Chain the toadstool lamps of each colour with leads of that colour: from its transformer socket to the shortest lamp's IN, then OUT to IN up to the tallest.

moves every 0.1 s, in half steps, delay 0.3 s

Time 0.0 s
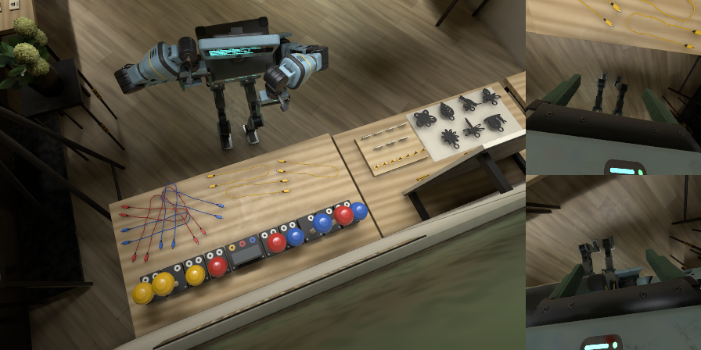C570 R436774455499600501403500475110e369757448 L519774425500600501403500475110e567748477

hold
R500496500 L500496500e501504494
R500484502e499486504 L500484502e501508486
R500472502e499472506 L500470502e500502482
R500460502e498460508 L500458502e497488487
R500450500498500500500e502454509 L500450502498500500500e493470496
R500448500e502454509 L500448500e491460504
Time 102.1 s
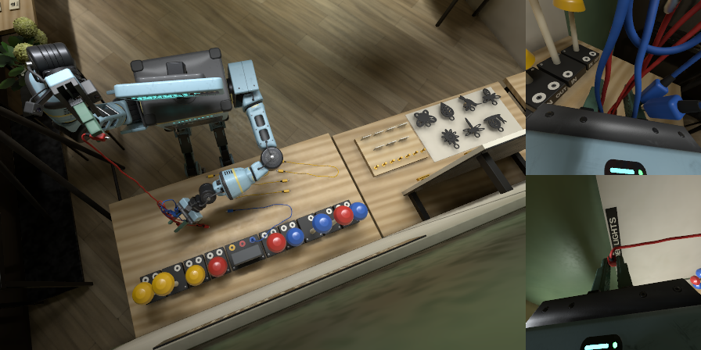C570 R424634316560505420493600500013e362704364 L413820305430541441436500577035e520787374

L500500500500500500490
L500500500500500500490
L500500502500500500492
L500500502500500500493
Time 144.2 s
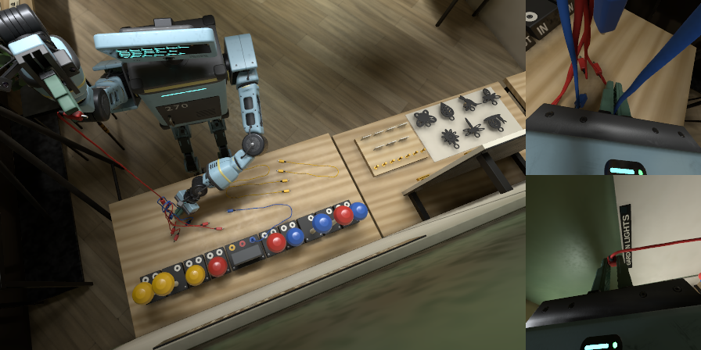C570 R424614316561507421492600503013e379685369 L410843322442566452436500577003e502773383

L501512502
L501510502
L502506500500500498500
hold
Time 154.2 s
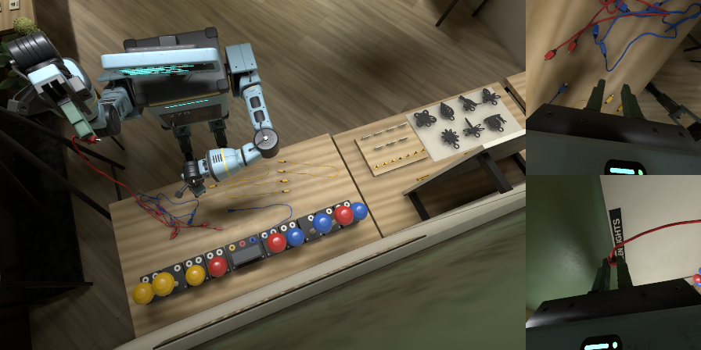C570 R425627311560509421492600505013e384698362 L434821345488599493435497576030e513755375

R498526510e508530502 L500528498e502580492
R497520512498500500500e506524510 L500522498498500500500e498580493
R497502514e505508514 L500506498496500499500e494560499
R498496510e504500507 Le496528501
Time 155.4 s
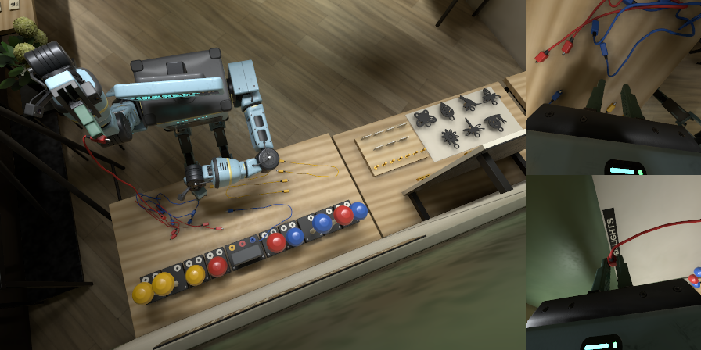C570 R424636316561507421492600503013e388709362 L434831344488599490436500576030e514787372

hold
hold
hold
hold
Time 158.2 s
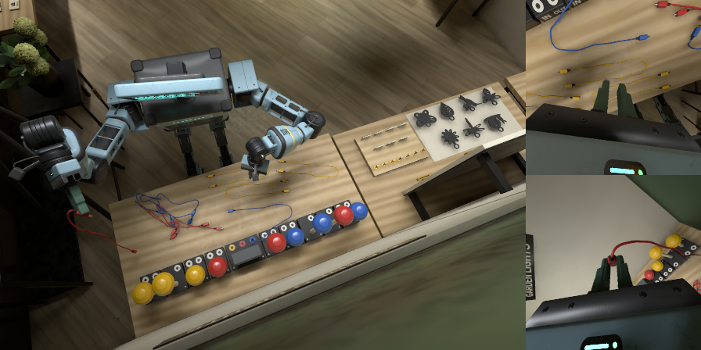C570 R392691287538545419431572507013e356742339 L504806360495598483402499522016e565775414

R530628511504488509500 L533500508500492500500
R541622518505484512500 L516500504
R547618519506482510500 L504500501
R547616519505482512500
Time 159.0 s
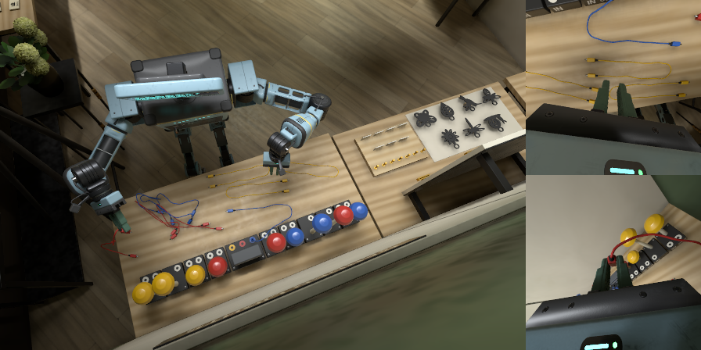C570 R399749288546553429423564498013e335785343 L523806365499598483400500504016e571773432

R548616522501482513500
R548616522501482513500
R548616522501482513500e509560531
R549616518499484512500e513556532
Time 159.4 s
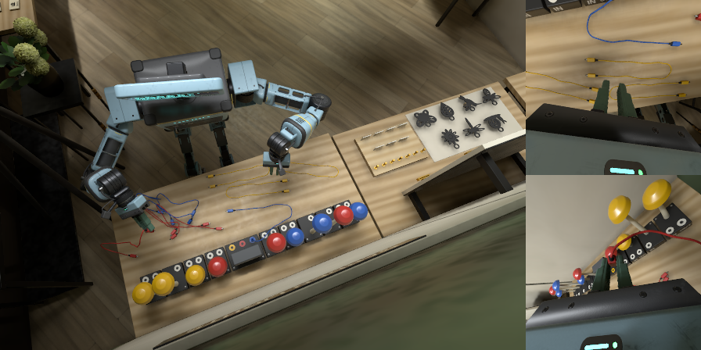C570 R410775293551559437419557487013e334800348 L523806365499598483400500504016e571773432

R554614515497484512500
R563608505498486510500
R574598491498488510500
R587576472496492516500
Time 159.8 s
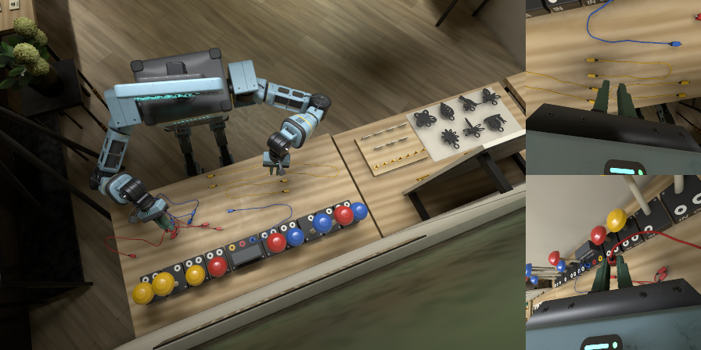C570 R421801298553564444416549476013e336812355 L523806365499598483400500504016e571773432

R595558457495496521500
R587540453492498525500
R574532458489500528500
R562526464489502530500
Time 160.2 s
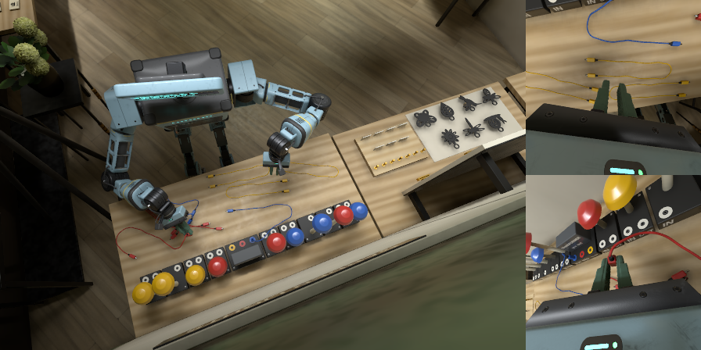C570 R437822297552567448415540467013e347820356 L523806365499598483400500504016e571773432

R555524468489502528500
R548524470488500524500
R539520476489500518500
R527514482495502513500 L500500500
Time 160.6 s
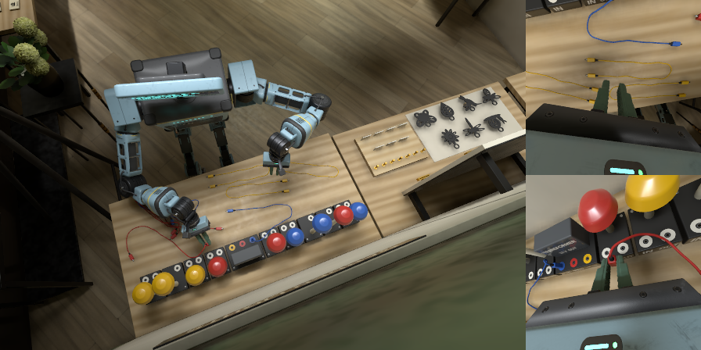C570 R454831288538573443409519464013e367816350 L523806365499598483400500504016e571773432

R519510488496500509500
R510504492
R505502497
hold
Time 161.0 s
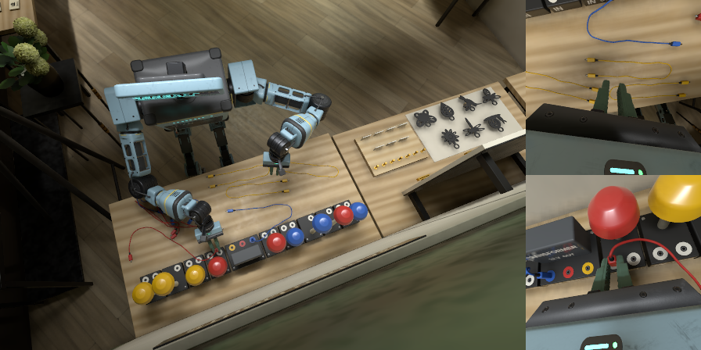C570 R463836283526574438407502464013e380812348 L523806365499598483400500504016e571773432

hold
R500500500
hold
hold
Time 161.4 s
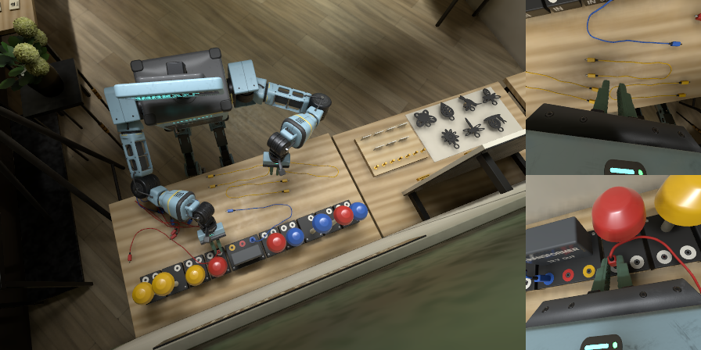C570 R465836282525573437407500463013e382811348 L524806365499598483400500504016e571773432

R500504502
R499510504501502502500
R497514503e499500498
R500516502500500500500
R499514498
R500512500
R500516502502500500500
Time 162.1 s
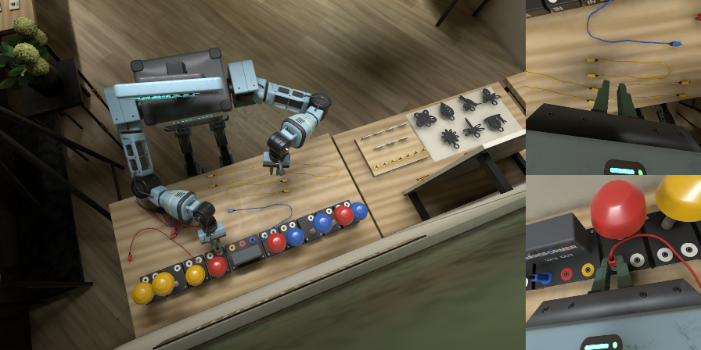C570 R465838282524574437407499464013e382811348 L524806365499598483400500504016e571773432

R499522504
R499520504
hold
hold
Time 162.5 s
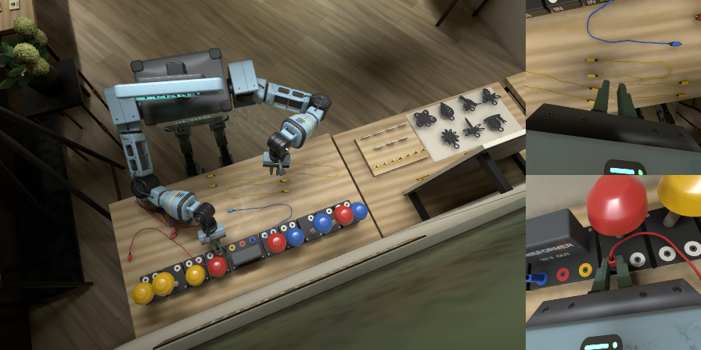C570 R465841282525573437407500464013e382812349 L524806365499598483400500504016e571773432

R499528504507500504500
R499540504
R497544503
R497544505510500502500
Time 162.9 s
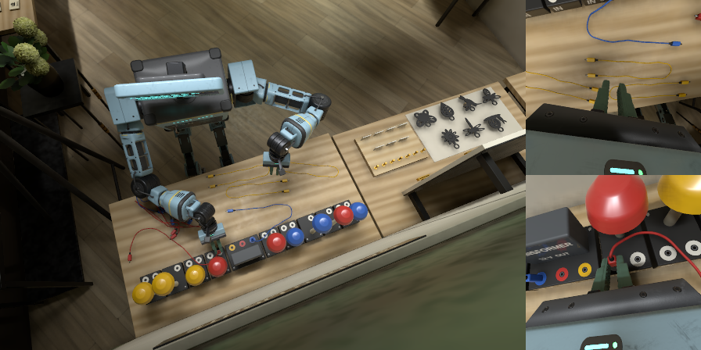C570 R465841282525573436407500464013e382813349 L523806365499598483400500504016e571773432

R497544505
hold
hold
R497532503509500504500 L496500491502496500520
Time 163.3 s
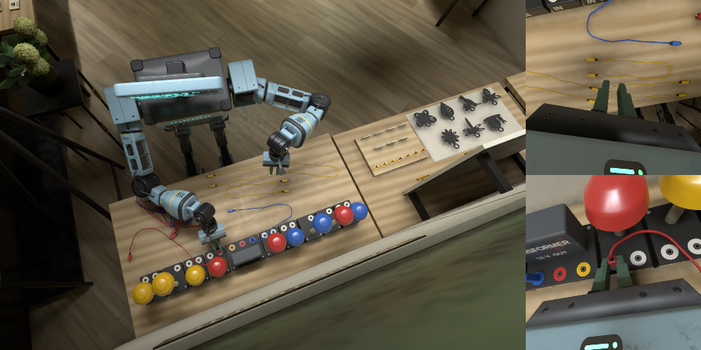C570 R465843282525572436407500464013e382814350 L523806365499598483400500504016e571773432

R498520501507500504500 L488500483506490499500
R500508502505500503500 L477502474512476501500
R500500500503500503513 L467502467518464502500
R500496500 L460504462522458503500e470490419
R500492502 L458510461521456505500e466474426
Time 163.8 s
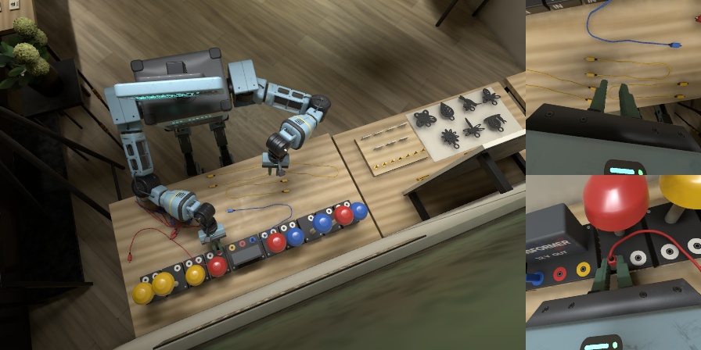C570 R465843282525573436407500464013e382814350 L522806364500599485400500501030e570773428

R495486511 L460516462521454507500e468478437
R489474522500498500490 L461522464522454510500e468496445
R474456541504498501500 L463530466521454513500e470512454
R458432556506498501500 L463534466519454515500
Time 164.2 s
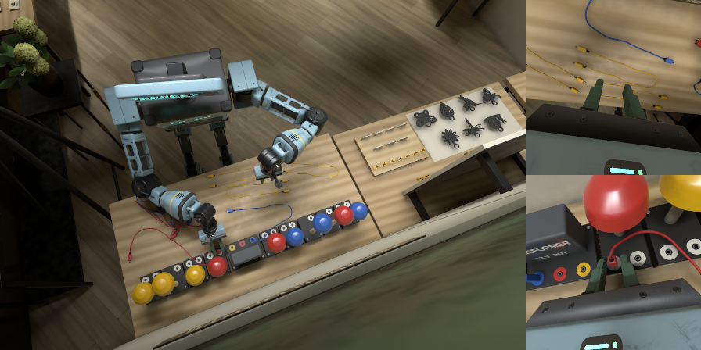C570 R465842282524574437407499464026e382813349 L514807356500600500404500470036e564771411

R435430558511498505500e442488486 L466538469517454514500
R417434556517496506500 L468538472515454516500
R407438552520494509500 L472542473514454518500
R401444550520492509500 L472546473514454520500
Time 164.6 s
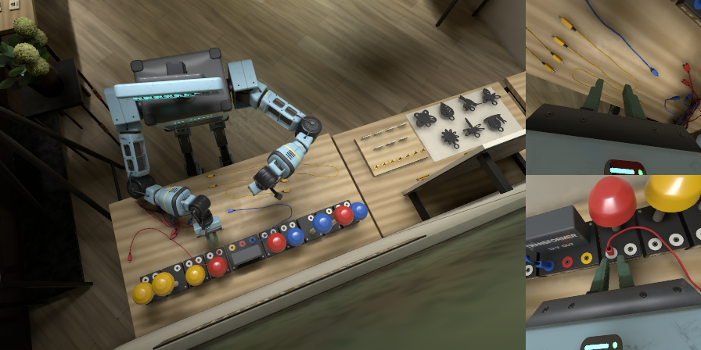C570 R459832290524575439407500463016e375813348 L506813348489598515421501439036e557773401

R396452549520492509500e424474492 L473546475511456521500
R394460548520494509500e404446489 L473546477509456523500
R392464548518494511500e387422491 L472546479507454522500
R388470547518494511500e378408503 L472546479505454522500
